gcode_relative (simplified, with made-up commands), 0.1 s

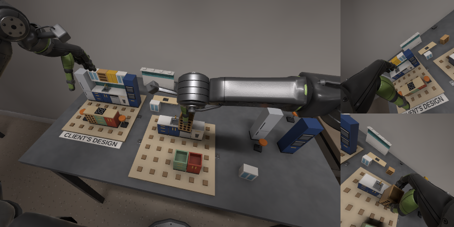R 461 33 186, 0 1 -100, 100 -7 0, 43, tips 15 17 124, 24 75 126, 6 76 125, -10 42 56, -22 42 51. L 462 398 295, -1 0 -100, -100 -1 1, 96, tips 15 12 123, 21 -106 124, 4 -106 125, -13 -107 122, -28 -104 102. Base. Head 12 47. Camera 101 19 580, 66 14 -73, 21 -98 0

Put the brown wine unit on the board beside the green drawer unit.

T1 G91 G1 X-20.3 Y11.2 Z1.2 A0.0 B0.2 C0.9 S28.8
